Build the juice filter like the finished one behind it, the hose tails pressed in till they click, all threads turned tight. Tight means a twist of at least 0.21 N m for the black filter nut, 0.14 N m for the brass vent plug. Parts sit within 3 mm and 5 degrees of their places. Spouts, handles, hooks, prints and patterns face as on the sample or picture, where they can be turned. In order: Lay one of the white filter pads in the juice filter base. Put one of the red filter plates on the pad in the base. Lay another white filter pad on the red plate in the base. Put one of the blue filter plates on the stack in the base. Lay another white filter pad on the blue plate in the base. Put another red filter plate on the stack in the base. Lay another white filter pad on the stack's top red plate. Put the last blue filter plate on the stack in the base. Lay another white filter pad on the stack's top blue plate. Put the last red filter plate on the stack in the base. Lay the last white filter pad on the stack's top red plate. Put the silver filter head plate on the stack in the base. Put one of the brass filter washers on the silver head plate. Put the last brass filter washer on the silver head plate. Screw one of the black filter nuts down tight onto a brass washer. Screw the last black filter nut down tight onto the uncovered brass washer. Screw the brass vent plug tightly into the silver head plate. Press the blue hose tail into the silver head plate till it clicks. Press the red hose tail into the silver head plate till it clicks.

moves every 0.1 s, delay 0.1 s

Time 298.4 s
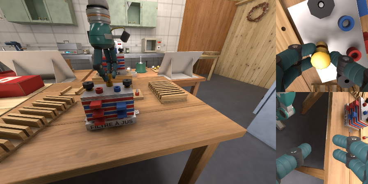C527 R573491244430567524472443577030t500476645i512523647m488523646e614511184 L476521331500600500471500404018t500518645i512484646m488482647e408437309 E528527

L496500501500548501500e499502500
L496500502500540501500t500487495i500509497m500512496
L497499502500524500500t500496499i500503499m500504499
L497499501500507500500t500501500i500499500m500499500
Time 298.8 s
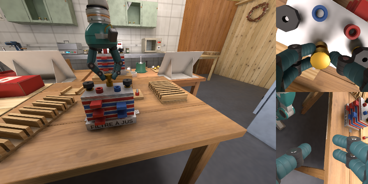C527 R573491244430567524472443577030t500476645i512523647m488523646e615511185 L476521331500600500416500446018t500518645i512483646m488481647e408438309 E528527

L497500501500493501500t500502500i500498500m500498500
L498500501500483501500t500503500i500498500m500498500
L498500501500468500500t500504500i500497500m500497500
L499500500500454500500e500497499
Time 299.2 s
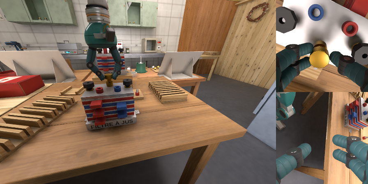C527 R573491244430567524472443577030t500476645i512523647m488523646e615511185 L476521331500600500418500443024t500520645i512480647m488478647e407439309 E528527

L500501500500448500500i500499499
L501500500500447500500
L500500500500447500500e502497500
L500500499500447500500i500499500m500500499
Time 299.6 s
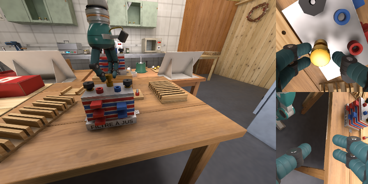C527 R573491244430567524472443577030t500476645i512523647m488523646e615511184 L476521331500600500475500403029t500523645i512478646m488476647e408438309 E528527

L501500499500448500500t500501500e502494499
L501499500500448499500
L501500500500448499500
L500501500499447500500t500501500
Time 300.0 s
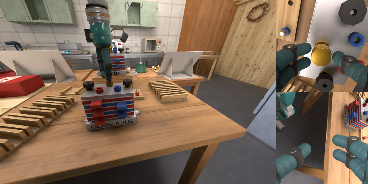C527 R573491244430567524472443577030t500476645i512523647m488523646e615511185 L476521331500600501550501413030t500524645i512477646m488476647e408436309 E528527

L501500501499447500500e503496500
L501500501500447500500
L501500500500447500500
L500500500500448500500
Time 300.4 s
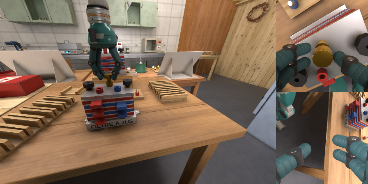C527 R573491244430567524472443577030t500476645i512523647m488523646e615511184 L476521331500600500596500474031t500525645i512477646m488476646e409435309 E528527

L500499501500448500500e503494499
L500500501500448500500
L500500500500447500500
L500500500500447500500
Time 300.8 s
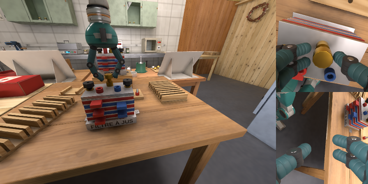C527 R573491244430567524472443577030t500476645i512523647m488523646e615511185 L476521331500600500588500548031t500525645i512477646m488476646e410433308 E528527

L500500501500448500500e503495499
L500500501499448500500
L500499500499447500500
L499501500499447500500e502495499
